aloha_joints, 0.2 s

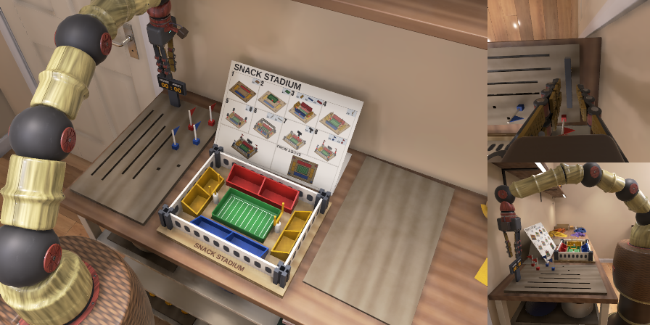R joints -19 51 12 47 0 70 -74, 789 261 178, 0 0 -100, 100 6 0, 28. Torso joints 280. Base. Camera -91 -569 1085, 55 34 -76, 51 -86 -1
[-0.328, 0.882, 0.213, 0.813, 0.005, 1.229, -1.299, 0.21, 0.280, 0.000, 0.000, 0.000]

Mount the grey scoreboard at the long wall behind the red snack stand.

[-0.327, 0.887, 0.222, 0.818, 0.005, 1.210, -1.301, 0.21, 0.280, 0.000, 0.000, 0.000]
